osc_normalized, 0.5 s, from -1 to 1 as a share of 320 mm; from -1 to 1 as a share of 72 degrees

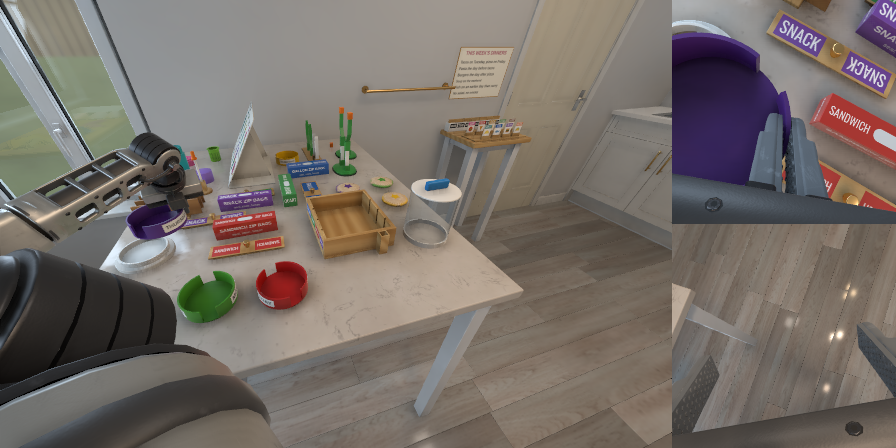R 440 -270 1235, 57 0 -82, 0 -100 0, 110. L 232 712 1027, 13 52 -84, 97 -24 0, 5. Base. Head 43 36. Camera 104 60 1364, 60 56 -58, 68 -73 0

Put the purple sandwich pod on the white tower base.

[0.000, 0.000, 0.000, 0.000, 0.000, 0.000, -1.00, -0.236, 0.232, -0.116, -0.003, 0.001, 0.280, 1.00, 0.000, 0.000, 0.000, 0.000, 0.000]
